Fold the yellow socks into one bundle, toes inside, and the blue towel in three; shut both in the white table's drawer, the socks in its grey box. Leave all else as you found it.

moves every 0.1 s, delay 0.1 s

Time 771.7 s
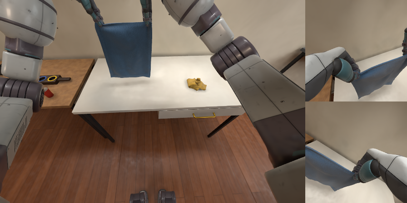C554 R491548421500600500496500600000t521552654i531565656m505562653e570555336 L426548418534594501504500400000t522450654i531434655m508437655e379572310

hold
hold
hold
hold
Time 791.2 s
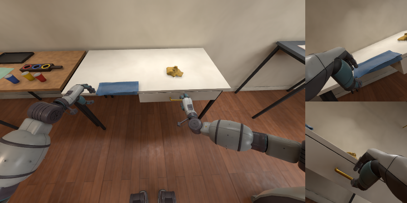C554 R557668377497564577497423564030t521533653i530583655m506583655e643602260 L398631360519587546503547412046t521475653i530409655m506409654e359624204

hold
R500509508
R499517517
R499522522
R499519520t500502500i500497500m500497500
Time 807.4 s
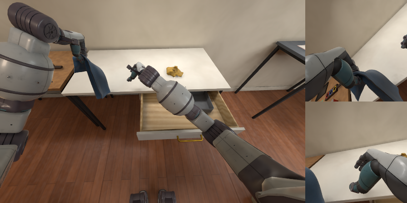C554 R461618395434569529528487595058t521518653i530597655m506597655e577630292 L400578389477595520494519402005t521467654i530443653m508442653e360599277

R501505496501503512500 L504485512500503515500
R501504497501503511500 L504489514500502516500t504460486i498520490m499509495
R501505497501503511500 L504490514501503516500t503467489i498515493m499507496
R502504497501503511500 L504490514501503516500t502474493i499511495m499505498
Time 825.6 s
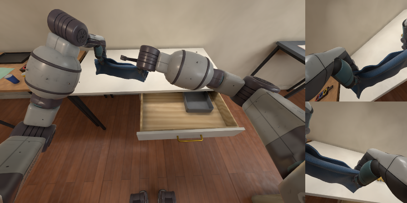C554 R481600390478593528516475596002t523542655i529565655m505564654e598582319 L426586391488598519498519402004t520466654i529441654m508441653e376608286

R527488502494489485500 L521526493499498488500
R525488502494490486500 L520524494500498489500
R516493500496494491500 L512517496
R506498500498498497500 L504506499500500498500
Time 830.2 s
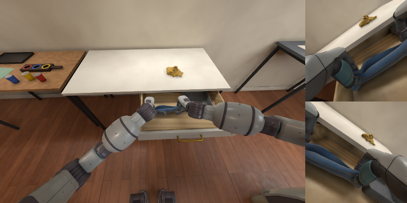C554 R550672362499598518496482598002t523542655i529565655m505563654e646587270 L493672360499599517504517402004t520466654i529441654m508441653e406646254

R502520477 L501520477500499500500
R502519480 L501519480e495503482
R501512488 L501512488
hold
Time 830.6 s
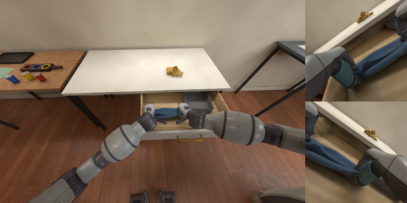C554 R550680353499598518496482598002t523542655i529565655m505563654e647590265 L493680351499598517504517402004t520466654i529441654m508441653e404649245

L500502500
hold
hold
hold
hold
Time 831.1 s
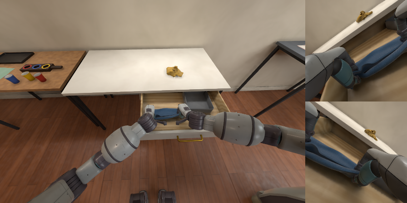C554 R550680353499598518496482598002t523542655i529565655m505563654e647591264 L493680350499599517504517402004t520466654i529441654m508441653e404649244

R500501499m502489494 L500500499t505460486i499522489
R500501497t501530488i500486493m501498497 L500500498t504471491i500510495m498501498
R501501496t499502497i501512501m501514500 L500500496t502494498i501485502m499481502
R501500496t498483499i500524500m500528501 L500500496t501511500i500472502m498471503
R500500497t497477499i499525499m501525500 L500500496t501515500i499469499m499476500
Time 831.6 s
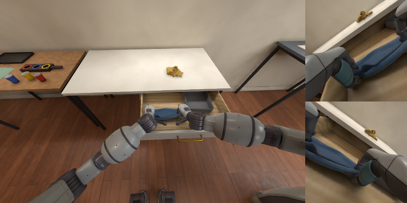C554 R551681351499598518496482598005t524543654i530568655m505568654e647591264 L493680349499599517504517402008t521464653i530436655m507435654e403649244

R499499497t498479500i499521498m500517500 L500500497t500515500i499476498m499481499
R500499497t500492500i500508499m500506500 L500500497t500505500i500490499m499491499
R500499497t500499500i500501500 L500500497i500499500m500496500
R500500497t500502500 L500500496
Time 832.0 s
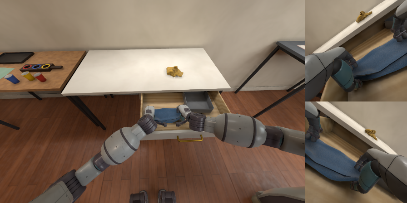C554 R551680350499598517496483598053t521521653i529595654m506594654e648591263 L493680348499599517504517402052t521478653i530405654m506407654e403649242

R500500496 L500500496
R500500496t500501500 L500500496
R500500497 L500500497
R500500497 L501500497
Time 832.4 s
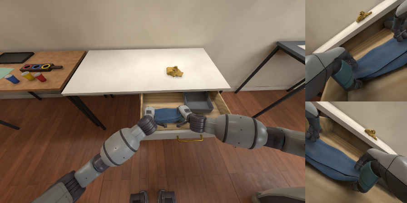C554 R551680349499598518496482598051t521523653i530593654m506594655e648590262 L493680346499599517504517402051t521478653i530407654m506406654e403649241

R500500496 L501499496
R500500496 L500499496
R501500495 L500499495
R501498489 L500498490
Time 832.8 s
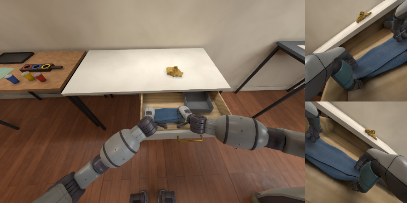C554 R551680347499598517496483598050t521523653i530593654m506594655e648590261 L493680345499599517504517402051t521478653i530407654m506406654e403649240

R501496483e505495495 L501497484
R501496480e506494494 L501497481
R501498480e505495493 L501499482
R501502479 L501501485
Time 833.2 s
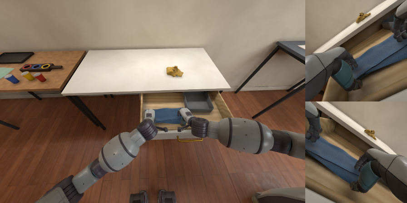C554 R551679341499598518496482598050t521523653i530593654m506594655e650588259 L493679339499599517504517402051t522478653i530407654m506406654e402650236

R501500481 L501499488
R501483493 L500482495e498498504
R500462502500500500500t499494500 L500461503e500497516
R499445509t499492500 L500447506e503497523
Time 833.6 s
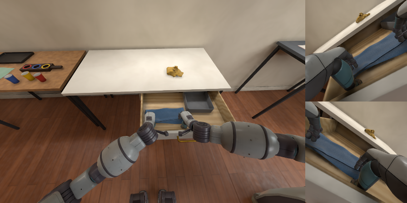C554 R551677335500599516496484599045t522529653i530593654m506594655e652587256 L493677334499599517504517402049t522476653i530407654m506407654e401650233

R499447513i500501500m500501500 L501449504501500500500t500497500m500501500e507498522
R499452520t500495500i500505500m500504500 L504456499505500500500t500494500i500504500m500504500e506500513
R500456524t500493500i500508500m500507500 L509463490509500501500m500504500e506502503
R500459527t501491500i500510500m500510500 L514471478513500501500t500495500m500504500
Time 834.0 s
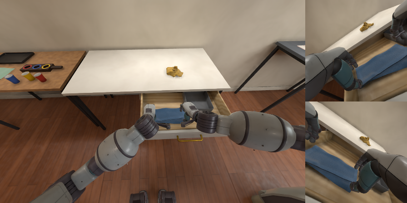C554 R551656341500598517496483598054t521520653i530595654m506595655e655578259 L494656336500598520504520402046t522474653i530408654m506408654e403649242

R499461529t501490500i500510500m500511500 L518475469516500501500i500503500m500504500
R500463531t500489500i500511500m500511500 L520479464518500501500i500503500m500504500e504506476
R500466530t500489500i500511500m500511500 L519481467517500501500i500504501e504505478
R500478520t500489500i500510500m500510500 L512489479511500501500t500497499i500501500m499500500e503503486
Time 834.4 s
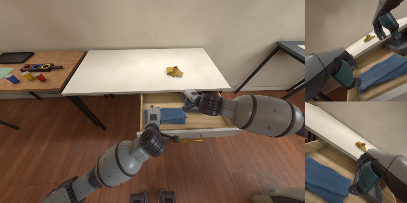C554 R551640353499599517496483598079t521509653i530608655m506608655e654573264 L501644326499591541504541409037t522470653i530412654m506413654e405651236

Lt500490498i500504499m500502499
R500500501 Lt499500500i500501500m500501500
hold
R501501499500499500500 L500500500
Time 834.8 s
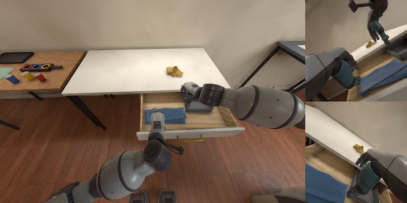C554 R551634357500599517496483598099t521498653i530618655m505618655e654572267 L504641320498587550504550413029t522464652i530415654m506415654e405652232

R504507497499492499500
R508514495498485499500
R512517494498482499500
R512518494498481499500
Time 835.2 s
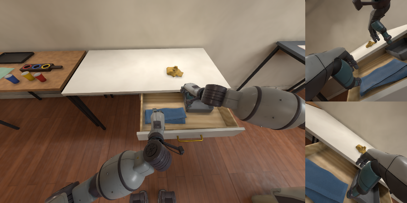C554 R553637356499599516485484598100t521497653i530618655m506618655e656570263 L504641321498587550504550413033t521469653i530415655m506415654e406652232

R512517494497481499500
R511517495497481499500 L500500500
R511517494497481499500
R511517494498481499500e504487496
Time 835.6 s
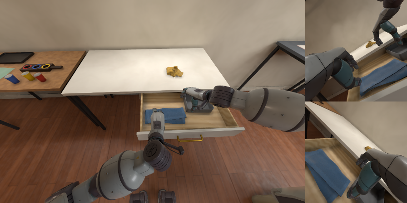C554 R557644354498599511459489591100t521497653i530618655m506618655e659565258 L504641321498587550504550413033t521469653i530415655m506415654e405652232

R512517494498481499500
R511517495497481498500
R511517495497482498500
R510518495497482499500
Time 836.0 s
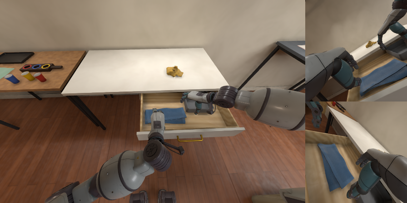C554 R562651351498600507436493576100t521497653i530618655m506618655e661560257 L504641320498587550504550413033t521469653i530415655m506415654e406652232

R510523496498481499500
R509528498498481499500
R507535498497482498500
R505539499497484498500
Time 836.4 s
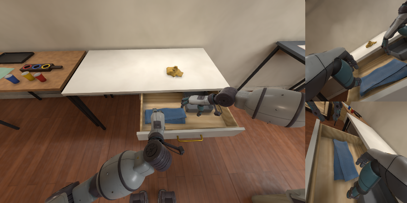C554 R566660349498600504418496556100t521497653i530618655m506618655e660561259 L504641321498587550504550413033t521469653i530415655m506415654e406652232

R503538500498487499500
R503532501499491499500
R502526500e493510510
R501520500
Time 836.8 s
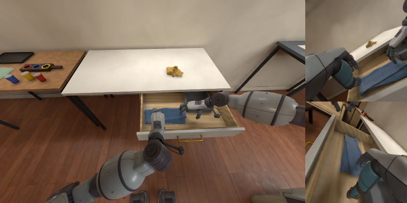C554 R568676349500600500408500540100t521497653i530618655m506618655e656568265 L504641320498587549504550413033t521469653i530415655m506415654e406652232

R500512500
hold
hold
hold
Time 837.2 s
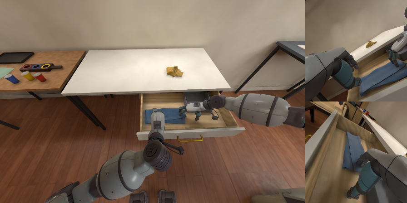C554 R568681349500600500408500539100t521497653i530618655m506618655e654570267 L504641320498587550504550413033t521469653i530415655m506415654e406652232

R500501497
R500502494
R500501490
R499501488m501500500
